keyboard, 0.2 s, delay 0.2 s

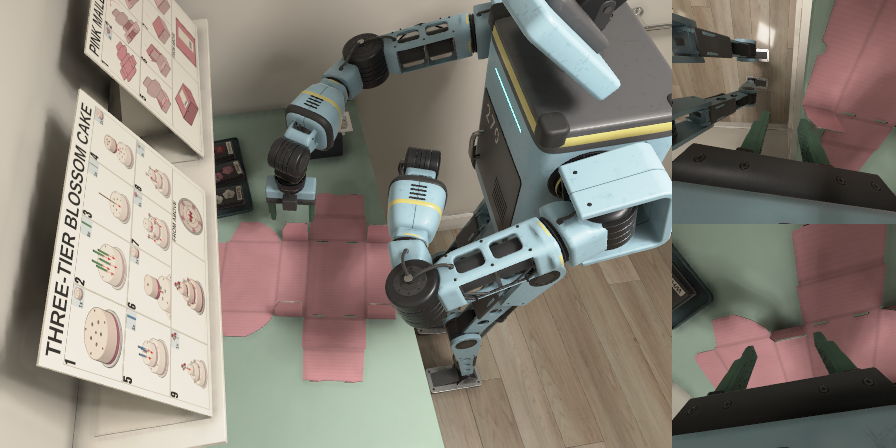R -110 1084 765, -3 100 -1, 100 3 -4, 80. L 178 1086 747, 1 100 -1, -100 1 3, 40. Base. Camera 1184, 0 83 56, 100 0 0

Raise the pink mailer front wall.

R> a1 f40 s3 l2 L> f17 s1
